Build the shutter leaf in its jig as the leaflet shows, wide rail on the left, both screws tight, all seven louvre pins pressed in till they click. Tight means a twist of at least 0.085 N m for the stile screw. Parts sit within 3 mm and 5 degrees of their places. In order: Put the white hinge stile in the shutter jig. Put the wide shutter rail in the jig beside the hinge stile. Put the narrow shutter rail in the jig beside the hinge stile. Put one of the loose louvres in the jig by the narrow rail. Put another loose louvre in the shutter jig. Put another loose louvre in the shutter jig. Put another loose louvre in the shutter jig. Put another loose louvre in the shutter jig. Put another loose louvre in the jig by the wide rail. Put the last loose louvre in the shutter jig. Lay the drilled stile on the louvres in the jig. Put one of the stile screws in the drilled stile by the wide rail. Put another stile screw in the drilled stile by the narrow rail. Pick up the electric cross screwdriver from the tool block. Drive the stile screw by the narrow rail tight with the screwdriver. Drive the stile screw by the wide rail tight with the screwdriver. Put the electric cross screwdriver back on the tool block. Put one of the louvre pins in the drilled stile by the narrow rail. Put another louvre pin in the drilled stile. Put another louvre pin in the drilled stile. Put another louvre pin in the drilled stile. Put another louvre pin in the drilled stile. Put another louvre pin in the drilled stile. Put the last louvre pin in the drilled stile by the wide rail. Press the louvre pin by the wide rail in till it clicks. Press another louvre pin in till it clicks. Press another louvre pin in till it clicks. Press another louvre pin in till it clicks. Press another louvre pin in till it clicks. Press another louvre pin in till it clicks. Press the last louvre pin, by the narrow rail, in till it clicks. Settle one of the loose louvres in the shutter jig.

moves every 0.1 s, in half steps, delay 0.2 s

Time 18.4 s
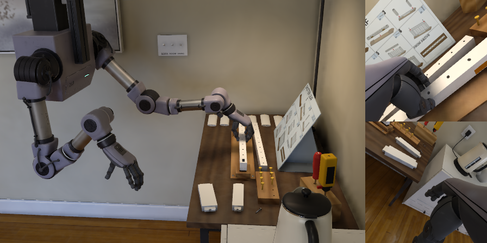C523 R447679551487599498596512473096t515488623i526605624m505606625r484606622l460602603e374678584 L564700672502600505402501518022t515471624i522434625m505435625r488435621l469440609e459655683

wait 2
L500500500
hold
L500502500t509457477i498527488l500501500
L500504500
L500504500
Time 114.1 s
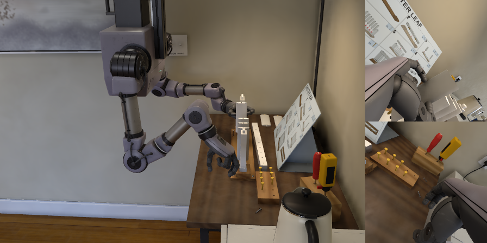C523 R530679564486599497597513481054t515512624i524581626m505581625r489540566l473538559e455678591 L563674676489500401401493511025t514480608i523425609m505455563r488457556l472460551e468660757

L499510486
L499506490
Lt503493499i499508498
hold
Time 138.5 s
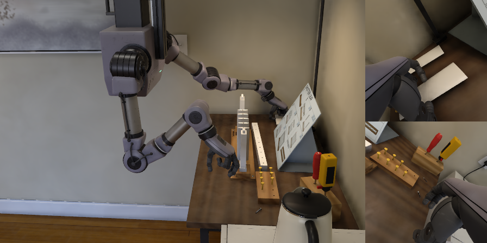C523 R530679563486599497597513481054t515512624i524581626m505581625r489540566l473538559e455678590 L627715764501600500401501512025t515480608i524424610m505456568r489460560l473462555e532646737

L500460500m500500497r500499498l500499498
L500466500
L500480500m500499498r500499499l500499498
hold
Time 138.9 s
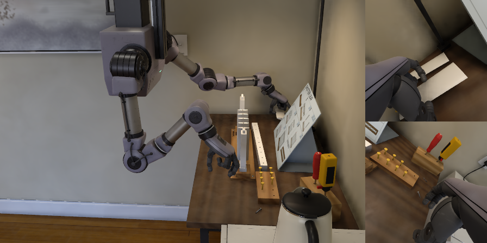C523 R530679563486599497597513481054t515512624i524581626m505581625r489540566l473538559e455678590 L627706764500600500401500512024t515479608i524424610m505456565r488459557l473461553e528648740

hold
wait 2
R500496500 L502496500
R500488500e500488500 L500488500e502486500
R500478500e498476500 L500478500e500476500
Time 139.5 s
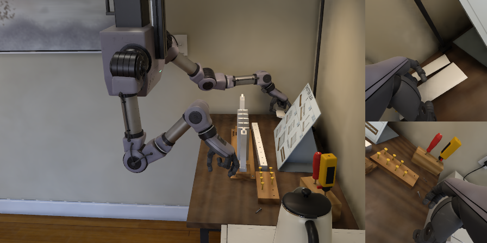C523 R530679563486599497597513481054t515512624i524581626m505581625r489540566l473538559e455678590 L627705764500600500401500512025t515479608i524424610m505455563r488458556l472460551e527648741

R500470500e498466500 L500468500e500466498
R500462500e500462500 L500462500e500460498
R500454500e504458500 L500454500e500458500
R500446500e510458497 L500448500e498458502
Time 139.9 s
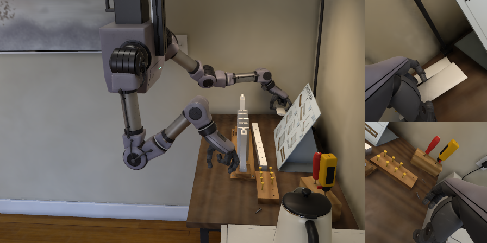C523 R530675564486599497597513481054t515512624i524581626m505581625r489540566l473538559e455674590 L627700764500600500401500512025t515479608i524424610m505455563r488458556l472460551e527644741

R500450500e508458499 L500450500e498458502
R500456500e502458500 L500456500e500458500
R500462500e498458500 L500460500e502458500
R500460500e500458500 L500458500e500458500
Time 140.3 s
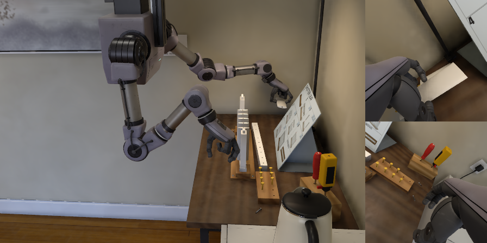C523 R530664563487599497597513481054t515512624i524581626m505581625r489540566l473538559e456665590 L627690764501600500401501512025t515479608i524424610m505455563r488458556l472460551e527635742

R500456500e502458500 L500456500e500458500
R500458500e500458500 L500458500e500458500
R500458500e500458500 L500458500e500458500
R500462500e498460500 L500460500e500458500
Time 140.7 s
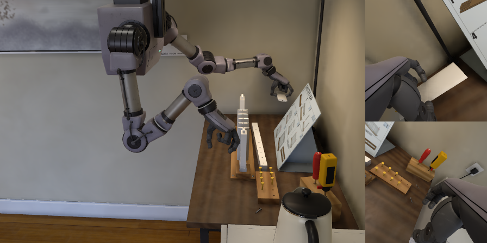C523 R530655563486599497597513481054t515512624i524581626m505581625r489540566l473538559e456656590 L627681764501600500401501512025t515479608i524424610m505455563r488458556l472460551e527626742

R500462500e498458500 L500462500e502458500
R500458500e500456500 L500458500e500456500
R500458500e500458500 L500458500e500458500
R500456500e502458500 L500456500e500458500
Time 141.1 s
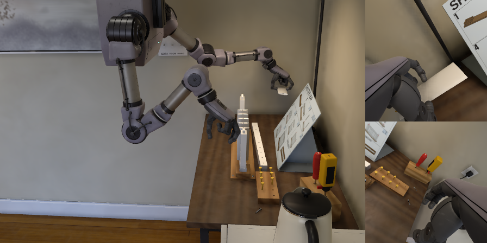C523 R530646563486599497597513481054t515512624i524581626m505581625r489540566l473538559e456647590 L627672764500600500401500512025t515479608i524424610m505455563r488458556l472460551e527617742

R500458500e500458500 L500458500e500458500
R500458500e500458500 L500458500e500458500
R500462500e498458500 L500462500e502458500
R500460500e498458500 L500460500e500458500
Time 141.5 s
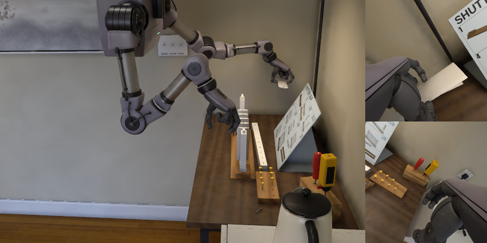C523 R530637563486599497597513481054t515512624i524581626m505581625r489540566l473538559e456638590 L627663764501600500401501512025t515479608i524424610m505455563r488458556l472460551e527608742

R500460500e498458500 L500458500e500458500
R500456500e502458500 L500456500e500458500
R500456500e502458500 L500456500e500458500
R500458500e500458500 L500458500e500458500
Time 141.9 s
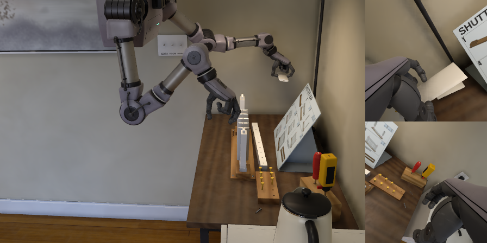C523 R530628563487599497597513481054t515512624i524581626m505581625r489540566l473538559e456629590 L627654764501600500401501512025t515479608i524424610m505455563r488458556l472460551e527599742

R500460500e500458500 L500458500e500458500
R500460500e500458500 L500460500e500458500
R500458500e498458500 L500460500e502456500
R500464500e494458503 L500464500e502456498
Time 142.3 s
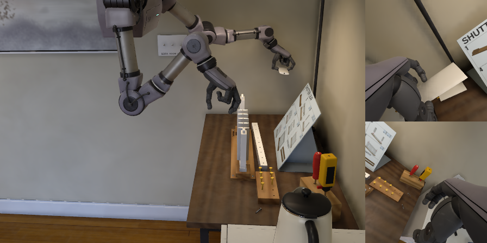C523 R530620563486599497597513481054t515512624i524581626m505581625r489540566l473538559e456620590 L627645764500600500401500512025t515479608i524424610m505455563r488458556l472460551e527590742

R500476500e490462503 L500474500e504462496
R500482500e494474503 L500482500e502474498
Re498490500 L500492500e502490498
hold
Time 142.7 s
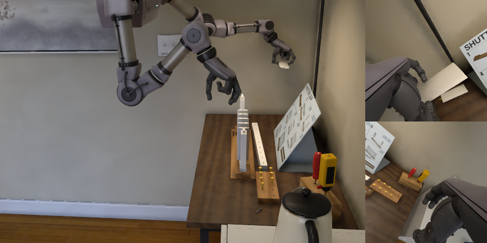C523 R530612563486599497597513481054t515512624i524581626m505581625r489540566l473538559e455611590 L627638764501600500401500512025t515479608i524424610m505455563r488458556l472460551e527581741

R500498500
hold
hold
R523498514508494497500t500502501i500499500m500499500 L497498472497500506500
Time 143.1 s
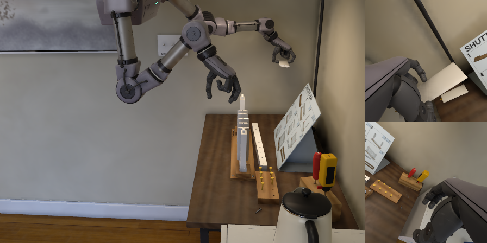C523 R530611563486599497597513481054t515512624i524581626m505581625r489540566l473538559e455610590 L627637764500600500401500512025t515479608i524424610m505455563r488458556l472460551e527580741

R549498529517490492500t500505501i500496500m500495500 L494494440491502515500
R572494539525484489500t500508500i499492500m500492500 L493492412488504519500i499508497r500499499l500499500
R583494548529480489500t500510500i499490500m500490500 L490490402486504523500
R594490555533476489500t500504499i500497499m500498499 L487490389486502525500
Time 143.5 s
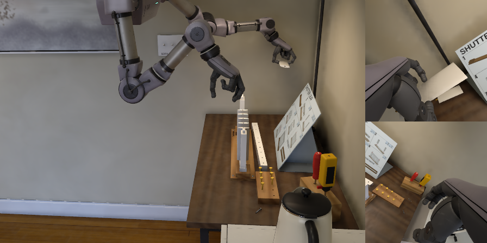C523 R535611567489599502598511485051t515514625i523580626m505580625r489540566l473538559e458610590 L626637758496600497401496513025t515479608i524424610m505455563r488458556l472460551e528581739

R603488562537474488500t501520495i499490498m500490497r500501498l500500499 L484486379485502528500
R604488560539472488500t499500500i500497500m500498500r500501500l500500501 L481486375485502528500
R606488560539472488500t500500501i500497501m500497501 L480484377485502528500
R608486559539472486500t501507499i500496500m500496500r500499500l500500499 L478486376483500530500
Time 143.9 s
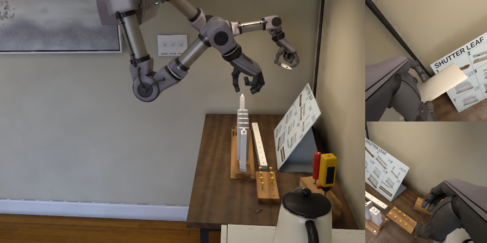C523 R555609579494597524600506504031t515525624i523571625m505571624r489540566l473538559e472608587 L623634734478597487403480516025t515479608i524424610m505455563r488457555l472459551e531583729

R609482561541472484500t503528490i499486496m500487495r500500497l500500497 L478484376483500530500
R607480564543474484500t500501500i500499500m500499500r500499500l500500501 L476484376483502528500
R599480564543476484500t499488503i500505501m500505502r500500501l500500502 L474484380485502528500
R592484571540476482500i501509502l500500502 L472484378485500528500
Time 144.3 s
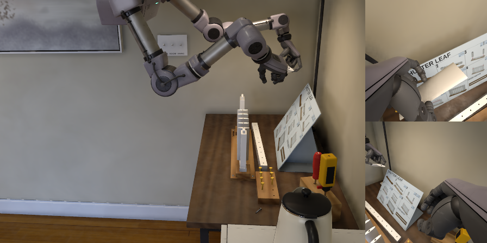C523 R577606593494587549596493525010t516537621i522562624m505563623r489540565l473538558e488602584 L617631707459588477409463519025t515479608i524424610m505455563r488457555l472459551e535583715

R581488570538478482500 L472482378484500526500
R565496568535482484500 L470482378484500526500
R546504558527486487500 L470480380484500526500
R526508544519490492500 L468482385484500526500
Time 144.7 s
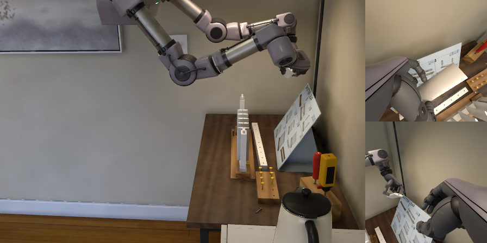C523 R596602608491570571589473538026t515526624i522568625m505568625r489540566l473538560e504592584 L611627681443575468418448525025t515479608i524424610m505455563r488457555l472459551e538581702

R515508529512494495500 L469482393486500523500
R508508517508498497500 L473484408488500521500
R505506512504498500500 L477488428490500517500
L485492451493498511500
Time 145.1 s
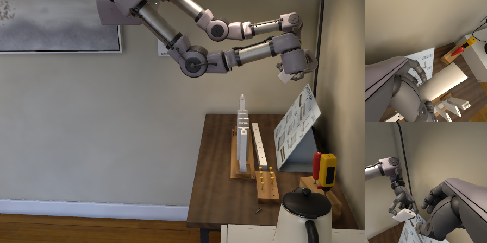C523 R603602618489559580583462540028t515525624i522568625m505568625r489540566l473538560e511587586 L604622656430560460428437531025t515479608i524424610m505455563r488457555l472459551e539578690

L491494467497498506500
L494496482498500504500
L497498490498500502500
hold
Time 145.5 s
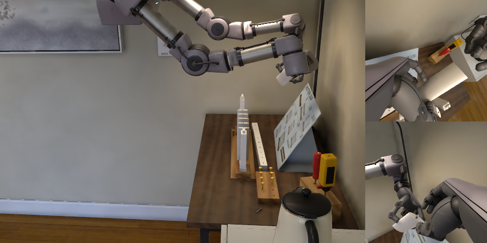C523 R604603620488558581583461540028t515525624i522568625m505568625r489540566l473538560e512586586 L600620644426551457434433534025t515479608i524424610m505455563r488457555l472459551e539576684

L500500498
hold
hold
R499506514502500500500
R499512526
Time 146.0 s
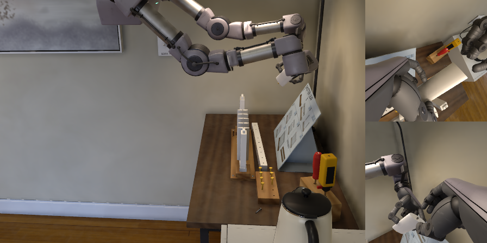C523 R604603620488558581583461540028t515525624i522568625m505568625r489540566l473538560e512586586 L599620643425550457435432534025t515479608i524424610m505455563r488457555l472459551e539576683

R497518532
R497518528
R496516522
R498512516
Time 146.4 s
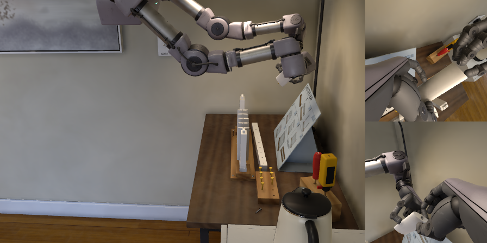C523 R604606625488557581583460540028t515525624i522568625m505568625r489540566l473538560e511587589 L599620643425550457435432534025t515479608i524424610m505455563r488457555l472459551e539576683

R499506508
hold
hold
Rt500502500i500499500m500498500
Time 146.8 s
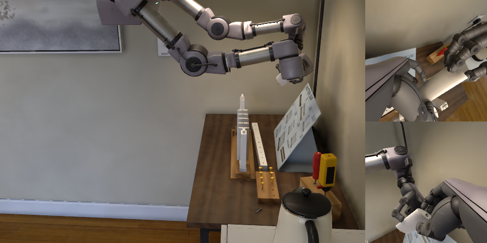C523 R603608628488557581583461540028t515525624i522568625m505568625r489540566l473538560e510587592 L599620643425550457435432534025t515479608i524424610m505455563r488457555l472459551e539576683

Rt500505500i500496500m500495500
Rt500505500i500496500
Rt500505500i500495500m500495500
Rt500504500i500495500m500495500
Rt500504500i500495500m500495500
Rt500504500i500495500m500495500
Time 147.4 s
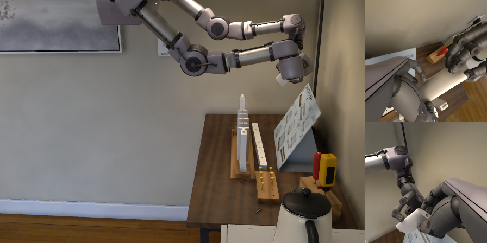C523 R603608628488557581583461540018t515530624i522564625m505563625r489540566l473538560e510587592 L599620643425550457435432534025t515479608i524424610m505455563r488457555l472459551e539576683

Rt500504500i500495500m500495500
Rt500504500i500495500m500499500
Rt500499500i499495500 Lt500494500
Rt500506498i500498499m500496498l500500499
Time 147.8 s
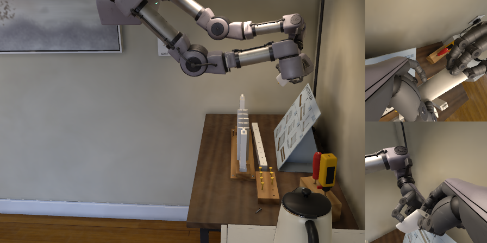C523 R603608628488557581583461540009t515534625i521558625m505558626r489540566l473538560e510587592 L599620643425550457435432534025t515479608i524424610m505455563r488457555l472459551e539576683

Rt501514495i500495497m500492496r500500498l500500498
Rt502523491i499492496m500490495r500500497l500500497
Ri499490496m500489495
Rr500500497l500500498
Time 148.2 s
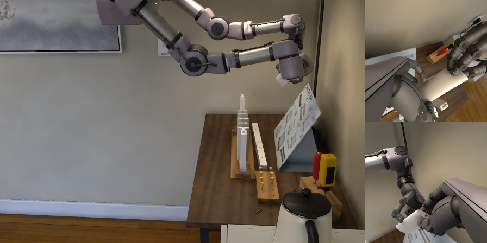C523 R603608628488557581583461540007t515535624i521556625m505557625r489540566l473538559e510587592 L599620643425550457435432534025t515480609i524424610m505455563r488457555l472459551e539576683

Rr500500497l500500498
Rl500500498
Rr500500497l500500498
hold
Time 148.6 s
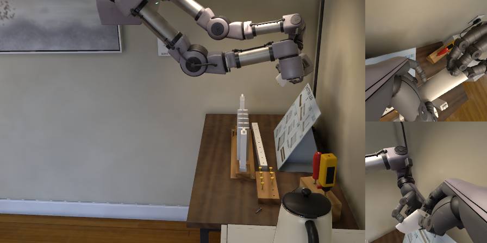C523 R603608628488557581583460540005t515536624i521556625m505556625r489540561l473538556e510587592 L599620643425550457435432534025t515480609i524424610m505455563r488457555l472459551e539576683

Rt503520492r500501497l500501498 Lt501495499i500506498
Lt500498499i500502499
Lt500501500i500499500
Rr500501499l500501498
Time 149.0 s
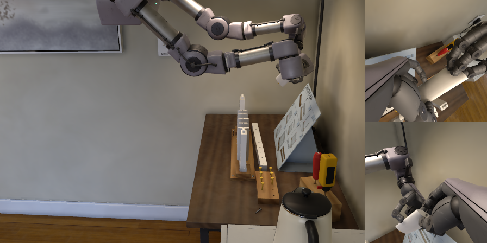C523 R603608628488557581583460540005t515536624i521556625m505556625r489540558l473538554e510587592 L599620643425550457435432534025t515480609i524424610m505455563r488457555l472459551e539576683

Lt500501500i500499500
Lt500502500i500499501
Ri499489496r500501499l500501499 Lt500506503i500496505m500501504r500502504l500502503
Lt500507504i500496505m500500506r500503506l500501504
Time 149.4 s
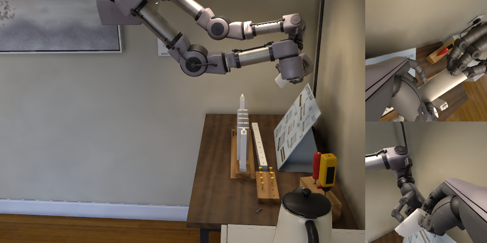C523 R603608628488557581583460540005t515536624i521557625m505556625r488542557l472539551e510587592 L599620643425550457435432534027t515481609i524423610m505455563r488457555l472459551e539576683

Li500498503m500500506r500503507l500501504
Lt501503502m500500506r500501506l500501505
L502498502m500501505r500500504
L513490509r500499503l500501503
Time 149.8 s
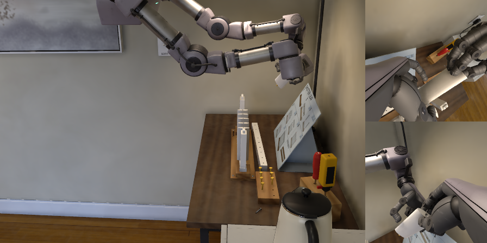C523 R603608628488557581583461540005t515536624i521557625m505556625r488543556l472540551e510587592 L599620643425550457435432534035t515487612i524419615m505456568r489460561l473461555e539576683

L530480517m500500502
L545470528500500498500r500500501
L552464537502500496500
L533472547507500485500
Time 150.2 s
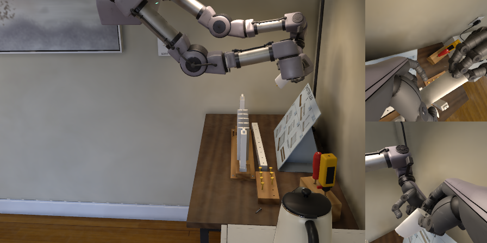C523 R603608628488557581583461540005t515536624i521557625m505556625r488543556l472540551e510587592 L602618644425550457435432534036t516488613i524419615m505457573r489460566l473462559e542572684

L507484554512500477500
L485496556513502473500
L468502561515502470500
L447510572519502468500
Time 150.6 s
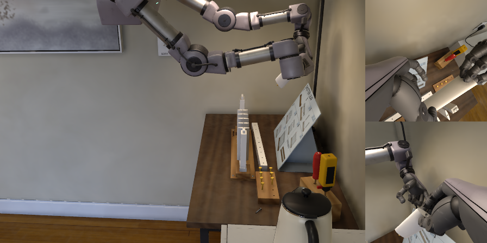C523 R603608628488557581583460540005t515536624i521557625m505556625r488543556l472540551e510587592 L609612654430559459429437531036t516488613i524419615m505456574r489460566l473462559e544570689

L423516578521502468500
L412514581521502466500
L405508580521502466500
L403500578523504468500
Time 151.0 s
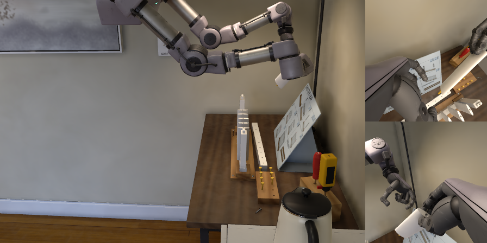C523 R603608628488557581583461540005t515536624i521557625m505556625r488543556l472540551e510587592 L600614669446578469416452525036t516488613i524419615m505456574r489460566l473462559e528589694

L401494576525504469500
L399490574525504471500
L404486568526504475500
L414484561524504480500
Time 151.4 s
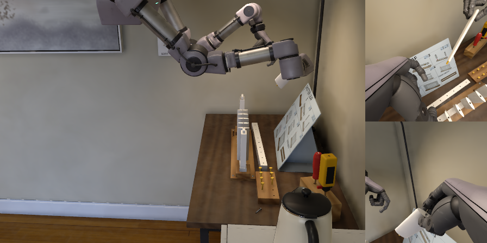C523 R603608628488557581583461540005t515536624i521557625m505556625r488543556l472540551e511587592 L581615686468593484406471520036t516488613i524419615m505456574r489460566l473462559e505604701

L423484552520504484500
L434486545519502486500
L457490530513502491500
L479496514
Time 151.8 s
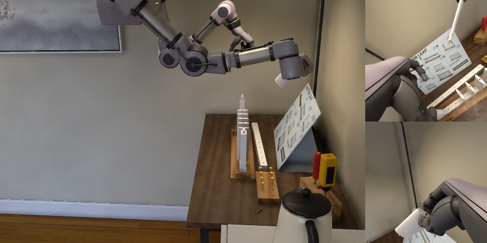C523 R603608628488557581583461540005t515536624i521557625m505556625r488543556l472540551e510587592 L563612700485599501403485519036t516488613i524419615m505456574r489460566l473462559e484609706

hold
hold
Rt502519493i499488495
B500500502
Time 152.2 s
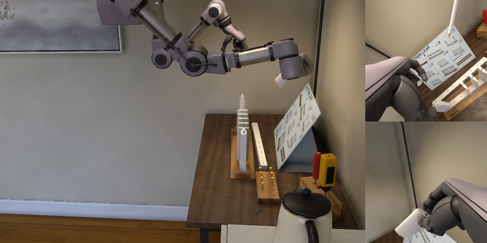C523 R603608628488557581583461540005t515536624i521557625m505556625r488543556l472540551e510587592 L557610704489599507402488519036t516488613i524419615m505456574r489460566l473462559e477610708

B500500508
B500500517
B500500527
B500500535
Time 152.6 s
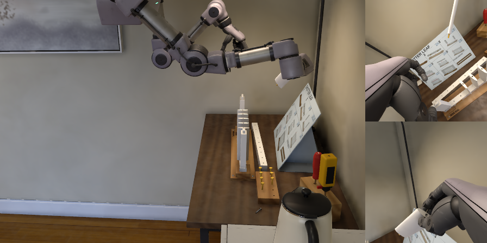C523 R603608629488557581583461540005t515536624i521556625m505556625r488543556l472540551e511587592 L557611705489599507402488518036t516488613i524419615m505456574r489460566l473462559e477610708

B500500544
B500500551
B500499559
B500499565
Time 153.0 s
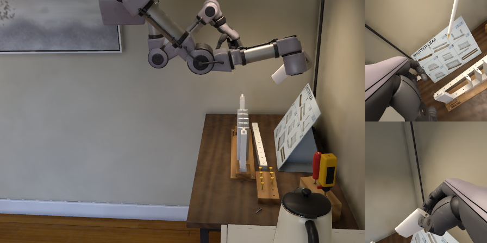C523 R605608644479557580578461548005t515536624i521556625m505556625r488543556l472540551e517587598 L551611715488599505401488508036t516488613i524419615m505456574r489460566l473462559e471610710

B500500570
B500500574
B501500578
B501500581
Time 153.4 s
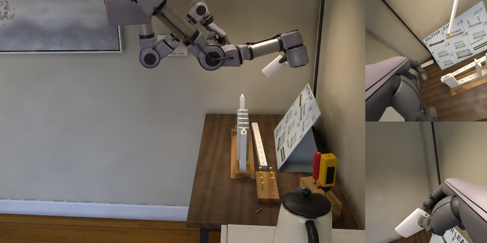C523 R603608672465557574568461562005t515536624i521556625m505556625r488543556l472540551e525587611 L537611732487599503401488489036t516488613i524419615m505456574r489460566l473462559e460610713

B500500585
B500500583
B500500583
B500500581
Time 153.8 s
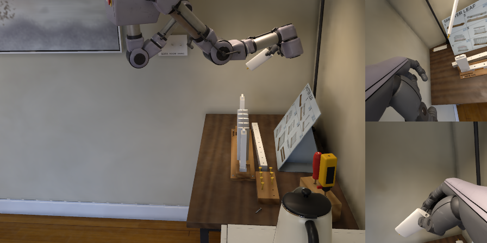C523 R594608708448557564551461577005t515536624i521556625m505556625r488543556l472540551e533587630 L516610750487599500407488466036t516488613i524419615m505456574r489460566l473462559e445610713

B500499580
B500499576
B501500572
B501500566
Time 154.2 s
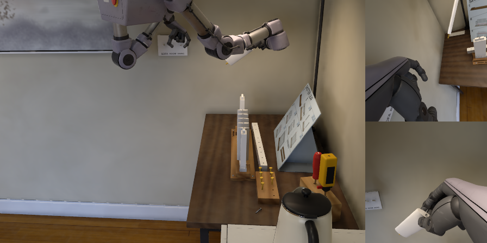C523 R576608740434557549531461587005t515536624i521556625m505556625r488543556l472540551e536587649 L490610762487599497418488445036t516488613i524419615m505456574r489460566l473462559e431610709

B500500559
B500500553
B500500545
B500500537
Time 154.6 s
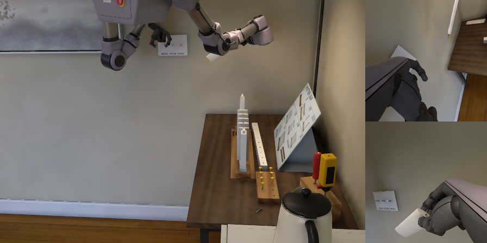C523 R557608763426557535513461591005t515536624i521556625m505556625r488543556l472540551e535587666 L468610767488599494430488429036t516488613i524419615m505456574r489460566l473462559e420610703

B500500528
B500500519
B500500510
hold
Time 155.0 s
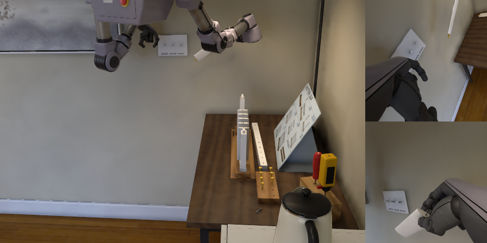C523 R543608774422557527503461592005t515536624i521556625m505556625r488543556l472540551e533587675 L454611768489599493439488422036t516488613i524419615m505456574r489460566l473462559e414610699

hold
R504502498498502500500
R521510490488506501500
R542522480476514504500
